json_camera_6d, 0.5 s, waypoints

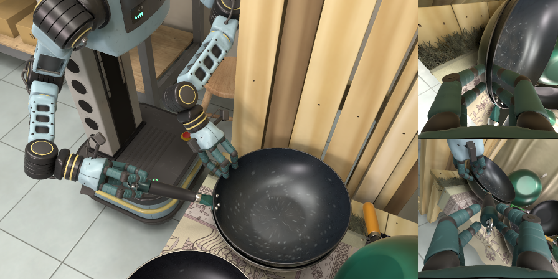R -160 101 858, 95 26 19, 15 16 -97, 25, tips 18 -20 131, 19 21 131, -19 21 131, -19 -21 131. L 46 75 950, 52 80 30, 54 -4 -84, 4, tips 18 9 130, 19 -12 130, -19 -11 130, -19 10 131. Camera 860, 0 -66 -75
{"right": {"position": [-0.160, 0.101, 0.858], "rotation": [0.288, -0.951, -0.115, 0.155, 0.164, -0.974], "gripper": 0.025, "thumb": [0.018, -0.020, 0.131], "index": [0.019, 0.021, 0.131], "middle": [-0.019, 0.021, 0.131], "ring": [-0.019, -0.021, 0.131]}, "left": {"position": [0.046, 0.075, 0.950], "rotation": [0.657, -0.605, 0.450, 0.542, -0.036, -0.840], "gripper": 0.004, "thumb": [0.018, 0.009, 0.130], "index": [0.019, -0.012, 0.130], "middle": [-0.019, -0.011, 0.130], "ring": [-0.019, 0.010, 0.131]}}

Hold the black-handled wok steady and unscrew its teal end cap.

{"right": {"position": [-0.160, 0.101, 0.858], "rotation": [0.243, -0.177, -0.954, -0.212, 0.950, -0.230], "gripper": 0.025, "thumb": [0.018, -0.021, 0.131], "index": [0.019, 0.021, 0.131], "middle": [-0.019, 0.021, 0.131], "ring": [-0.019, -0.021, 0.131]}, "left": {"position": [0.046, 0.074, 0.949], "rotation": [0.663, -0.601, 0.446, 0.532, -0.041, -0.846], "gripper": 0.000, "thumb": [0.019, -0.003, 0.124], "index": [0.019, 0.008, 0.121], "middle": [-0.019, 0.008, 0.121], "ring": [-0.019, -0.013, 0.118]}}
